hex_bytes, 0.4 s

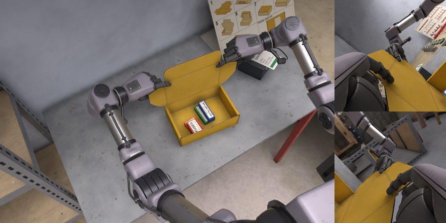R 149 832 674, -65 76 5, -72 -60 -36, 49, tips 15 3 124, 24 90 126, 5 44 74, -11 40 66, -27 37 60. L -99 833 574, 44 76 49, -77 60 -24, 49, tips 15 -2 124, 24 -90 126, 5 -43 74, -11 -40 66, -27 -38 60. Base. Camera 1028, -7 86 50, 100 8 0

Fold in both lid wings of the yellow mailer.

88B8147F67C3757B4D7DC8008008008008008008008008008008008008008008008867ED7FF82B75549D7DC7FA7F18067FD8017F3800800800800800800800800800800800800
